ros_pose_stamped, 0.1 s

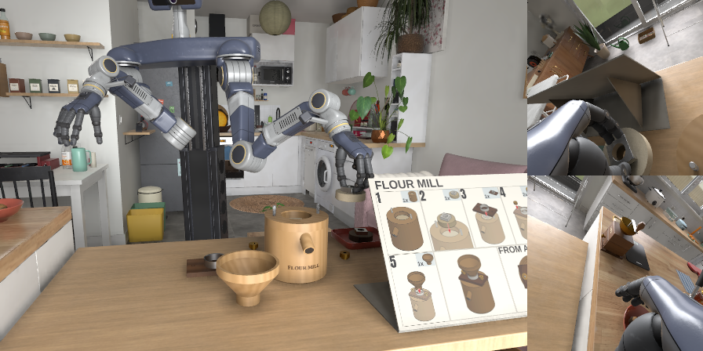R 442 -154 326, 5 0 -100, 100 1 5, 96, tips 15 -12 123, 21 106 124, 4 106 125, -13 107 122, -28 104 102. L 393 554 222, 0 -1 -100, -65 -76 1, 29, tips 15 -25 124, 24 -69 125, 6 -69 125, -10 -42 56, -22 -42 51. Base. Camera 1319 508 401, -97 -19 -17, -19 98 0
right_pose: {position: {x: 0.4419, y: -0.1545, z: 0.3258}, orientation: {x: 0.703, y: 0.710, z: 0.017, w: 0.020}}
right_gripper: {position: 0.0960}
right_thumb: {thumb_x: 0.0149, thumb_y: -0.0120, thumb_z: 0.1231}
right_index: {index_x: 0.0211, index_y: 0.1056, index_z: 0.1242}
right_middle: {middle_x: 0.0039, middle_y: 0.1063, middle_z: 0.1253}
right_ring: {ring_x: -0.0125, ring_y: 0.1067, ring_z: 0.1216}
right_little: {little_x: -0.0282, little_y: 0.1044, little_z: 0.1022}
left_pose: {position: {x: 0.3927, y: 0.5539, z: 0.2217}, orientation: {x: 0.939, y: -0.345, z: 0.000, w: 0.005}}
left_gripper: {position: 0.0288}
left_thumb: {thumb_x: 0.0148, thumb_y: -0.0250, thumb_z: 0.1243}
left_index: {index_x: 0.0238, index_y: -0.0688, index_z: 0.1253}
left_middle: {middle_x: 0.0063, middle_y: -0.0689, middle_z: 0.1250}
left_ring: {ring_x: -0.0100, ring_y: -0.0425, ring_z: 0.0559}
left_little: {little_x: -0.0220, little_y: -0.0423, little_z: 0.0509}
base: {forward: 0.0000, left: 0.0000, turn_left: 0.000}

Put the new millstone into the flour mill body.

right_pose: {position: {x: 0.4417, y: -0.1545, z: 0.3257}, orientation: {x: 0.703, y: 0.710, z: 0.016, w: 0.020}}
left_pose: {position: {x: 0.4069, y: 0.5174, z: 0.2290}, orientation: {x: 0.909, y: -0.417, z: 0.002, w: 0.009}}
left_gripper: {position: 0.0139}
left_thumb: {thumb_x: 0.0188, thumb_y: -0.0586, thumb_z: 0.1112}
left_index: {index_x: 0.0216, index_y: -0.0511, index_z: 0.1195}
left_middle: {middle_x: 0.0055, middle_y: -0.0523, middle_z: 0.1183}
left_ring: {ring_x: -0.0101, ring_y: -0.0427, ring_z: 0.0558}
left_little: {little_x: -0.0215, little_y: -0.0419, little_z: 0.0512}
